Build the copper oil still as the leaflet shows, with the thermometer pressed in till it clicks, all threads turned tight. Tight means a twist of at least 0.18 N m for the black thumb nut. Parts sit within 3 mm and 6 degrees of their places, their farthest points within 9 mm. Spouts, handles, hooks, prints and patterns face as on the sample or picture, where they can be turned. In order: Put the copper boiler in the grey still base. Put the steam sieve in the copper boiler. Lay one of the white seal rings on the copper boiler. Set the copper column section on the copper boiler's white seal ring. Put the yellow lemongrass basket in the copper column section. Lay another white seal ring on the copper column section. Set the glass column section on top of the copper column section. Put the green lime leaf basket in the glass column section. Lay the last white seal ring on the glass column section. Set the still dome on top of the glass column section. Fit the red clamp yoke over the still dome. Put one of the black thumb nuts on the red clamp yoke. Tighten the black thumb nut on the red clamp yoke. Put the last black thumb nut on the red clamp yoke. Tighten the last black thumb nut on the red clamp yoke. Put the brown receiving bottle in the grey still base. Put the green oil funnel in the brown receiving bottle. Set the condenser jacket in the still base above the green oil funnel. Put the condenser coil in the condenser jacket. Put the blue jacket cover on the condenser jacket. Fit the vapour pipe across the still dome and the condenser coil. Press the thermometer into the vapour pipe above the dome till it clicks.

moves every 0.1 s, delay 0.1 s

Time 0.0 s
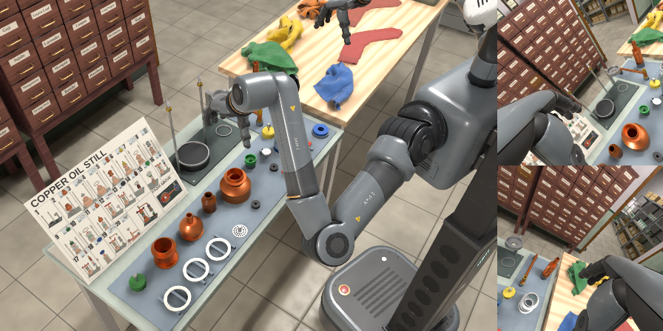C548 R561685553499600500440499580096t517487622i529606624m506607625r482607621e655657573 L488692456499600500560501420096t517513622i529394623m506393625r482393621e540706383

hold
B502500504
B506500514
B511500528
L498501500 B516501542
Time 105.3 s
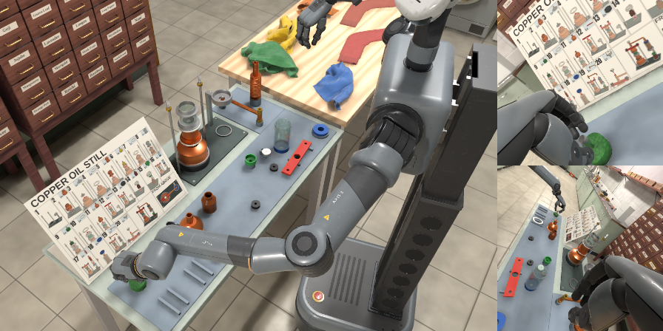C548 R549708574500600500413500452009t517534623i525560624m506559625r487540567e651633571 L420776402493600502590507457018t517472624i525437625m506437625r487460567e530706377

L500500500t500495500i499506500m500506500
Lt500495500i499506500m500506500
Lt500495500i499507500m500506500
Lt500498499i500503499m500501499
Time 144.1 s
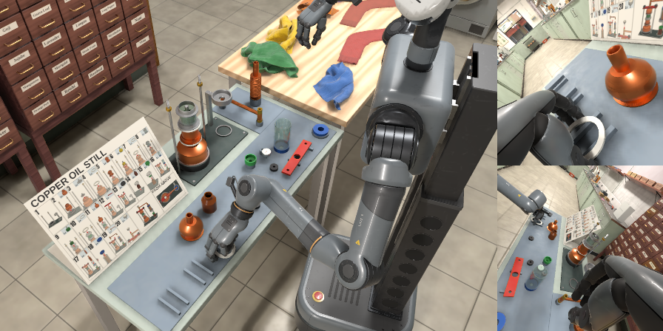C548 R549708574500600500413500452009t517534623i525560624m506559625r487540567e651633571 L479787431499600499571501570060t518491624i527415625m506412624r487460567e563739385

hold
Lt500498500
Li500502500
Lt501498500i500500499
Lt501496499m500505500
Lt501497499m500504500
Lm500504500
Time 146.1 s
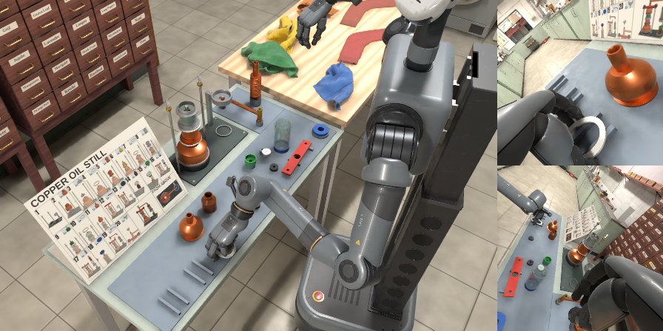C548 R549708574500600500413500452009t517534623i525560624m506559625r487540567e651633571 L479787430500600499571501570057t519490624i527417624m506415624r487460567e563739385

L499485500t500499500i500501501m500502501
L500484500
L500488500i500501500
L500494500
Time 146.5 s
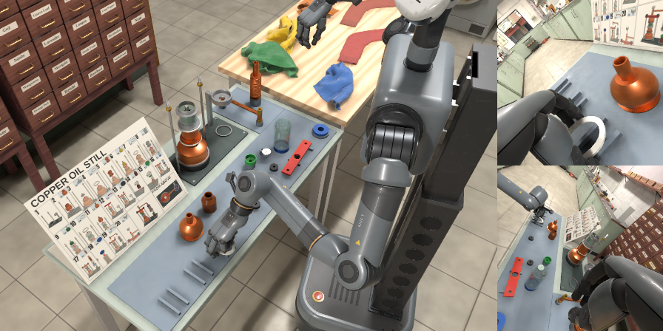C548 R549708574500600500413500452009t517534623i525560624m506559625r487540567e651633571 L479781430499600499571501570056t519489624i527417625m506417625r487460567e562738385

L500498500
hold
hold
L500487503500504500500e496494494
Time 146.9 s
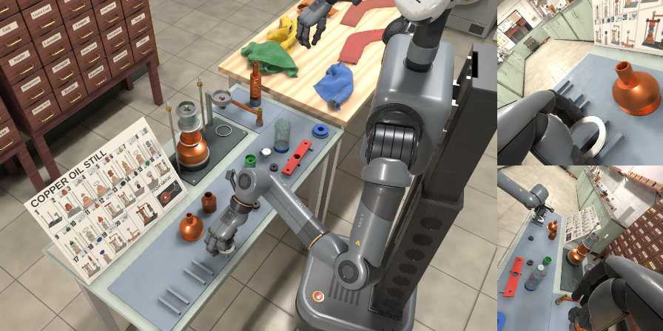C548 R549708574500600500413500452009t517534623i525560624m506559625r487540567e651633571 L479779430499600499571501570055t519489624i527417625m506417625r487460567e562738385

L499473507500509500500
L497466517500513500500
L495463528500516500500
L494464535500517500500
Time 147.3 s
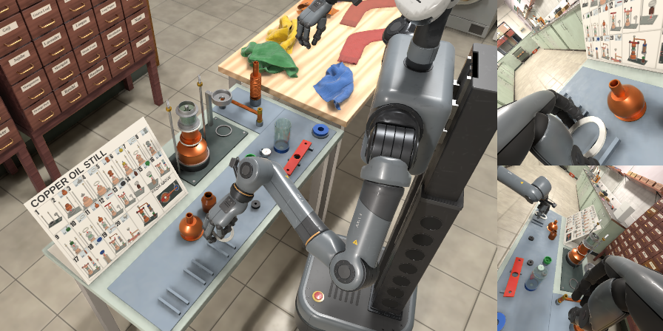C548 R549708574500600500413500452009t517534623i525560624m506559625r487540567e651633571 L478765438499600499583501556055t519489624i527417625m506417625r487460567e557735384

L493467539500518500500
L493470540500517500500e469496514
L493470541500517500500e468495517
L494471542500517499500e469495520
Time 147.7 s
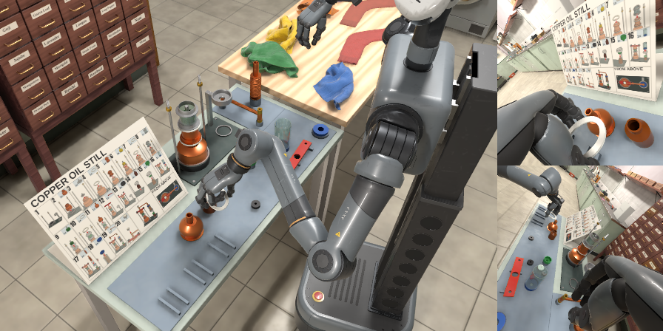C548 R549708574500600500413500452009t517534623i525560624m506559625r487540567e651633571 L475751455499600499595502532055t519489624i527417625m506417625r487460567e543734390

L494472542501517499500e470494522
L493472542501517500500
L493472543500517500500
L493472542500517500500
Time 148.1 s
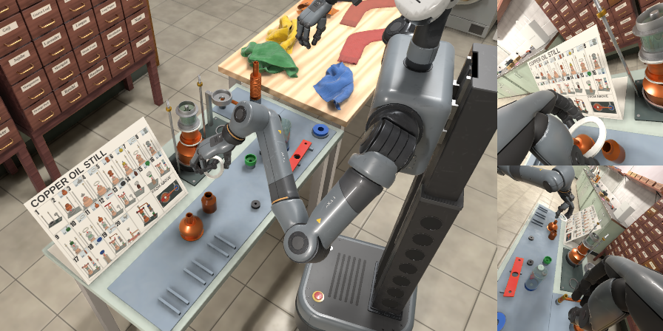C548 R549708574500600500413500452009t517534623i525560624m506559625r487540567e651633571 L471739474500600499600501506055t519489624i527417625m506417625r487460567e529731401

L492473542501517500500
L491473543501517500500
L490474543501517500500
L489475543501517500500
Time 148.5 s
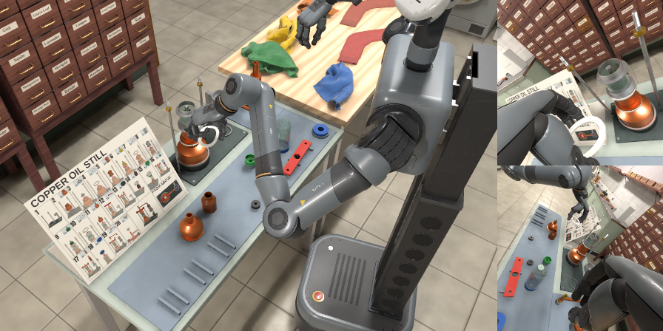C548 R549708574500600500413500452009t517534623i525560624m506559625r487540567e651633571 L467727493500600499598500480055t519489624i527417625m506417625r487460567e518724415

L486477543501517501500
L481481542501514501500
L476486540501511500500
L470498535501506500500
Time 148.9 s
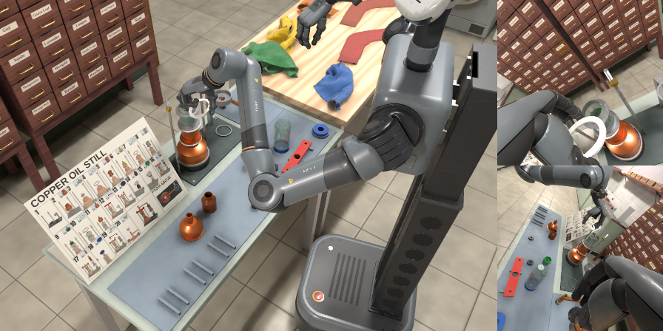C548 R549708574500600500413500452009t517534623i525560624m506559625r487540567e651633571 L459718512500600499591500459055t519489624i527417625m506417625r487460567e510715429

L468510528e493485521
L478518515
L491521504
L498516499
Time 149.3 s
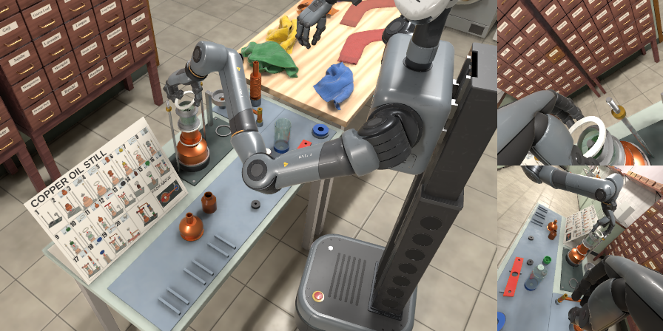C548 R549708574500600500413500452009t517534623i525560624m506559625r487540567e651633571 L450725520500600499590500457055t519489624i527417625m506417625r487460567e509712435

L500506499
hold
hold
hold
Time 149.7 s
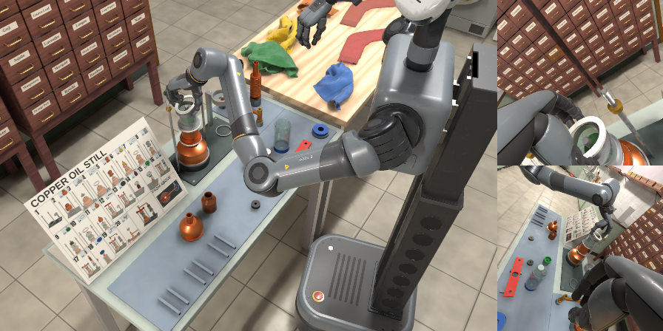C548 R549708574500600500413500452009t517534623i525560624m506559625r487540567e651633571 L450726520499600500590501457055t519489624i527417625m506417625r487460567e509713434

hold
L499503499
L498506500500501500500
L499507501
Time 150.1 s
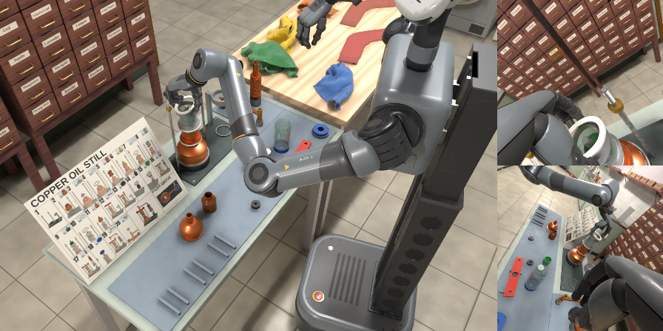C548 R549708574500600500413500452009t517534623i525560624m506559625r487540567e651633571 L449728520499600500590501457055t519489624i527417625m506417625r487460567e509713434

L500506501
L500504500
hold
hold
